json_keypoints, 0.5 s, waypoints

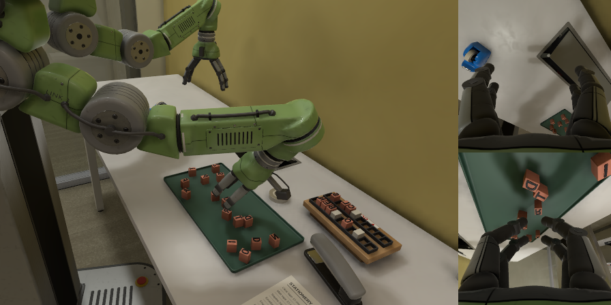R 383 -138 70, -36 40 -84, -74 -68 0, 21, tips 18 -19 147, 18 19 147, -18 19 147, -18 -19 147. L 409 422 162, 0 0 -100, 86 -50 0, 126, tips 18 74 147, 18 -74 147, -18 -74 147, -18 74 147. Base. Camera 233 -717 504, 21 85 -48, 98 -21 6
{"right": {"points": [426.2, -185.7, 171.5, 398.2, -124.0, 70.4, 367.7, -152.0, 70.2], "thumb": [18.3, -18.6, 146.7], "index": [18.4, 18.8, 147.3], "middle": [-18.4, 18.9, 146.7], "ring": [-18.4, -18.8, 146.8]}, "left": {"points": [408.9, 421.6, 281.7, 472.0, 384.8, 161.7, 345.6, 458.2, 161.8], "thumb": [18.4, 74.0, 146.6], "index": [18.4, -74.1, 146.5], "middle": [-18.4, -74.1, 146.5], "ring": [-18.4, 74.1, 146.5]}, "base": [0.0, 0.0, 0.000]}

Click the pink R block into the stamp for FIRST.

{"right": {"points": [416.7, -183.3, 161.3, 385.8, -122.5, 60.6, 356.9, -150.3, 60.7], "thumb": [18.3, -18.3, 146.7], "index": [18.4, 17.8, 146.3], "middle": [-18.4, 18.1, 146.7], "ring": [-18.4, -18.2, 146.8]}, "left": {"points": [409.3, 421.3, 281.7, 472.3, 384.5, 161.7, 346.0, 457.9, 161.8]}}
